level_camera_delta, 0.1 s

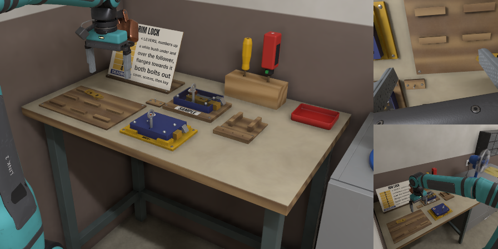R -225 450 1162, 0 100 0, -91 0 41, 110. Camera 582, 0 47 88, 100 0 0

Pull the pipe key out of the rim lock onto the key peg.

R501500500500500500460
